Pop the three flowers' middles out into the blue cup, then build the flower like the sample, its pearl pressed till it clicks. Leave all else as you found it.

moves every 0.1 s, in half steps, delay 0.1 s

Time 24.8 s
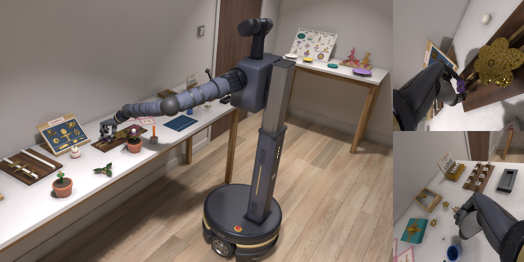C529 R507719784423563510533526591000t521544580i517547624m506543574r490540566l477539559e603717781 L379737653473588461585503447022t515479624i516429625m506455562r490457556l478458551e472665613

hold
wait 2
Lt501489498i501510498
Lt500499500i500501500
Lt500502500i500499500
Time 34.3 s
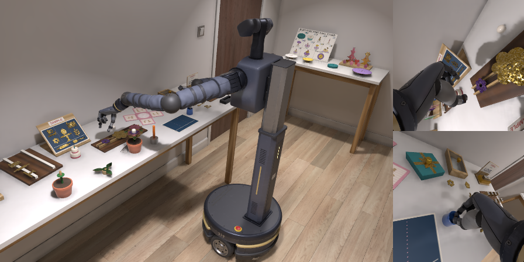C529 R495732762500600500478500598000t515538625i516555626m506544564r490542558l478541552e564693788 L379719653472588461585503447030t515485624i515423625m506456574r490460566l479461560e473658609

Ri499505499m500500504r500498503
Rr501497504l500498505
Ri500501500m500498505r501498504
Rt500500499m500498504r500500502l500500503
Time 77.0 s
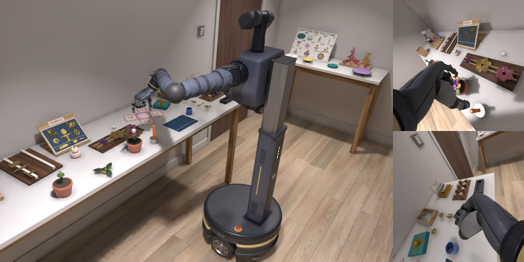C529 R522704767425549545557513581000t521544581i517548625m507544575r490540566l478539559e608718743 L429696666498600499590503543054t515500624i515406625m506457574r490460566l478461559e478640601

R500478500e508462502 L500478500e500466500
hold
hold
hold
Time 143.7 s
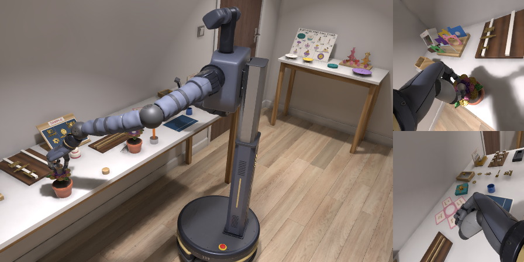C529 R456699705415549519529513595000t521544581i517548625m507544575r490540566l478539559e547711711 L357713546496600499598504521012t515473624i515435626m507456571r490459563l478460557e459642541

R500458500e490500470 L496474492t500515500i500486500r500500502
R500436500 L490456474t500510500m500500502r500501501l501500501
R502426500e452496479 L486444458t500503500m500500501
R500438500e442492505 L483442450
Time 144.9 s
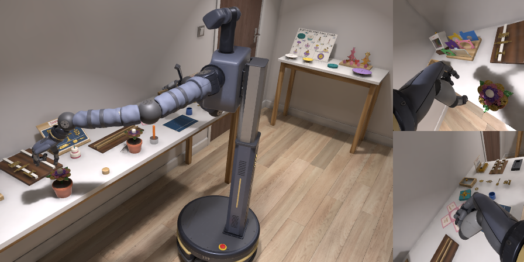C529 R456680705415549519529513595000t521544581i517548625m507544575r490540566l478539559e534710707 L352695532497600499598504521034t515487624i515420625m506456574r490460566l478461560e456638542

hold
hold
hold
hold
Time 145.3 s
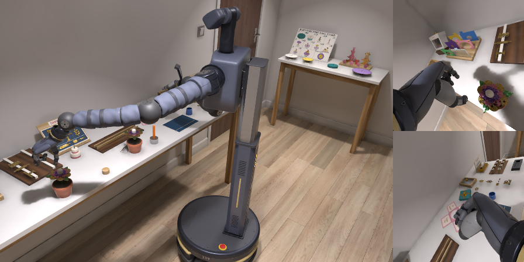C529 R456680705415549519529513595000t521544581i517548625m507544575r490540566l478539559e534710707 L352695532497600499598504521034t515487624i515420625m506456574r490460566l478461560e456638542

hold
hold
hold
hold
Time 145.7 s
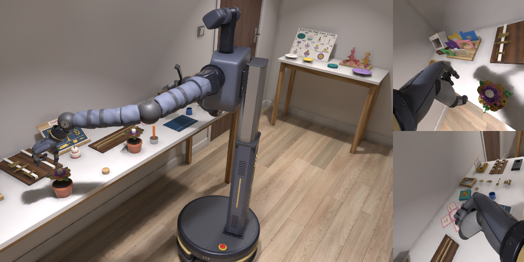C529 R456680705415549519529513595000t521544581i517548625m507544575r490540566l478539559e534710707 L352695532497600499598504521034t515487624i515420625m506456574r490460566l478461560e456638542

done
